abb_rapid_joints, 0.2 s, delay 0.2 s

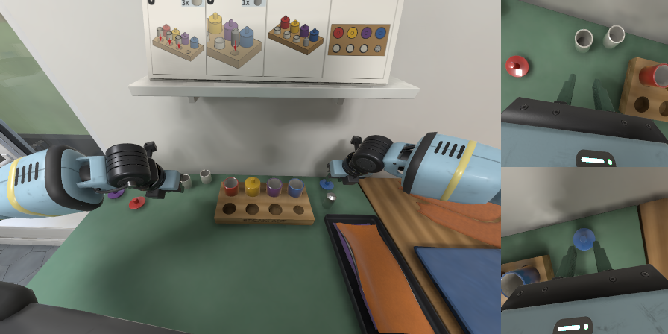R joints 119 39 -108 88 71 -56 51, 654 -231 71, 46 5 -89, 11 -99 1, 32. L joints 96 64 -75 125 -124 81 -112, 504 300 99, 47 5 -88, 11 -99 0, 33. Torso joints 414. Base. Head 8 42. Camera 193 12 507, 74 10 -67, 14 -99 0
T_ROB_R: MoveAbsJ [119.5,39.3,-107.5,88.2,71.2,-55.9,50.9], vmax, fine, tool0;
T_ROB_R: g_MoveTo 31.8;
T_ROB_L: MoveAbsJ [96.2,64.1,-75.2,124.8,-124.4,81.0,-112.5], vmax, fine, tool0;
T_ROB_L: g_MoveTo 32.8;
Set_torso [413.7];
Set_base [0.0,0.0,0.0];
Set_head [8.0,42.0];

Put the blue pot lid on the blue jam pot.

T_ROB_R: MoveAbsJ [118.4,38.5,-107.5,86.5,70.9,-55.1,50.4], vmax, fine, tool0;
T_ROB_L: MoveAbsJ [91.8,77.1,-74.6,123.6,-122.2,69.9,-122.4], vmax, fine, tool0;
Set_base [-0.1,-0.1,0.0];
Set_head [8.1,42.0];
